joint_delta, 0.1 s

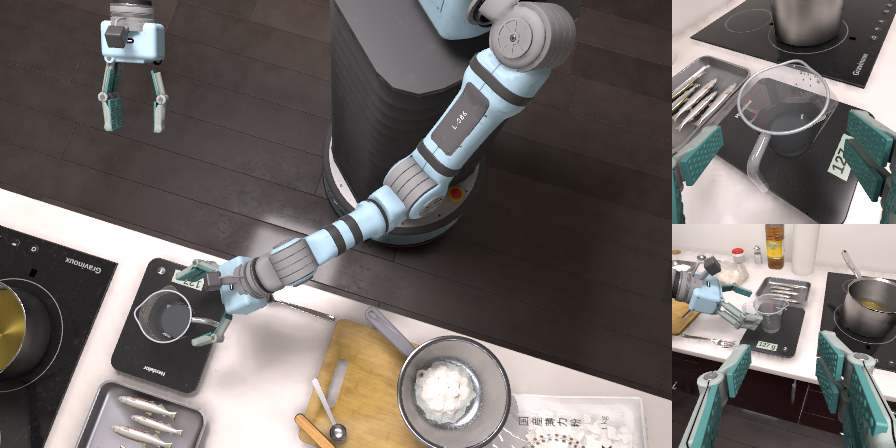R joints 52 -6 78 42 -88 140, 590 -3 275, 45 74 -50, 86 -52 0, 60. L joints 37 14 68 -153 52 -26, 657 277 111, 81 -14 -57, -24 -96 -11, 104. Torso joints 397. Camera 493 493 1189, -11 -21 -97, -89 46 0

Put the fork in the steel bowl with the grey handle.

R500500500499501500500 L471517576505542526500
